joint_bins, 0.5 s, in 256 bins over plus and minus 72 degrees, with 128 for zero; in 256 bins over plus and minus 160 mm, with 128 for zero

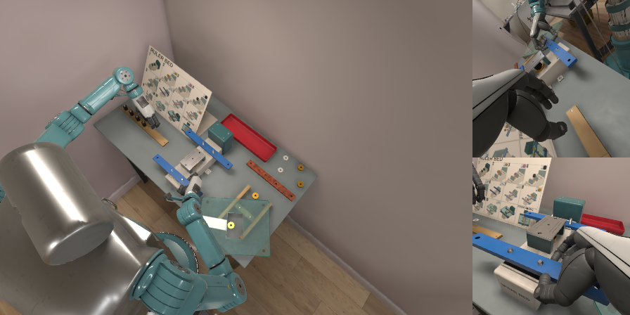R joints 15 31 -53 126 0 -59 85, 378 -21 81, 8 61 -79, 99 -10 3, 16, tips 19 25 108, 17 66 109, 6 45 63. L joints 58 32 -35 63 85 -98 -84, 519 254 135, 0 0 -100, 20 98 0, 34, tips 15 -22 124, 24 -72 125, 6 -72 125. Torso joints 344. Base. Camera 111 -334 1120, 41 16 -90, 49 -87 7

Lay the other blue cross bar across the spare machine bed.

132 122 124 126 124 111 121 2 127 128 127 128 128 128 128 128 128 128 128 128 128 128 128 128 93 128 128 128 128 128 128 128 128 128 128 128 128 128
